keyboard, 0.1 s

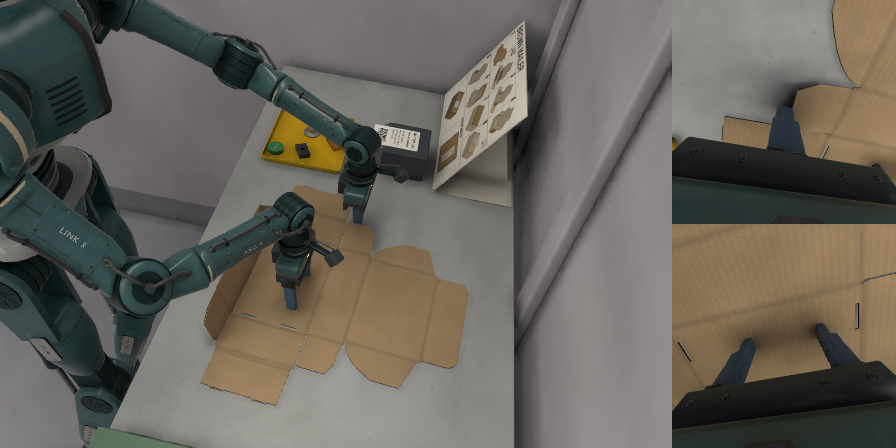R 8 1000 771, 9 100 -2, -26 0 -96, 80. L 132 989 965, 7 100 0, -26 2 -97, 0. Base. Camera 1016, 6 72 69, 100 -8 0

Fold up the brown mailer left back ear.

L> a1 r9 s4 k2 j1
